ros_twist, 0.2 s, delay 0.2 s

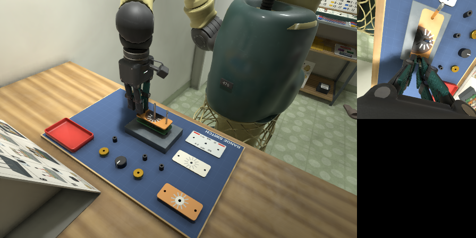R 613 -61 899, 0 0 -100, 98 20 0, 12. Camera 927 346 1291, -59 -47 -65, -68 73 10

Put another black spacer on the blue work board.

twist: {linear: {x: 0.001, y: -0.002, z: 0.104}, angular: {x: 0.00, y: 0.00, z: 0.00}}
gripper: {position: 0.000}
